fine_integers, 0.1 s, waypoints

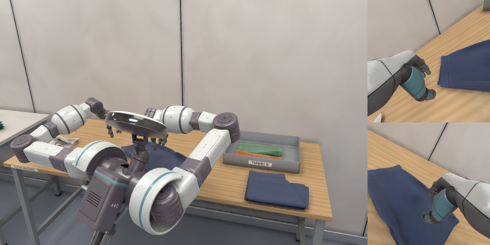R 598 333 929, -3 7 -100, 97 25 -1, 54, tips 22 21 153, 30 95 154, 6 95 154. L 539 662 933, 2 -9 -100, -97 -25 0, 54, tips 21 -21 153, 30 -95 154, 6 -95 154. Base. Camera -570 -907 1799, 69 61 -40, 66 -75 -2
59797,33341,92934,-18844,-24327,-516,5357,2161,2112,15300,3002,9495,15437,578,9523,15448,53940,66180,93315,24389,-18921,1098,5386,2105,-2103,15327,2986,-9520,15445,556,-9540,15448,0,0,0

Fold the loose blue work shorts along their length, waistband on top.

60798,33869,93004,-18393,-24565,-725,5376,2087,2157,15302,3000,9510,15437,580,9530,15444,54018,66276,93392,24725,-18518,1123,5329,2119,-2170,15330,2979,-9452,15447,560,-9504,15443,-6,27,-2
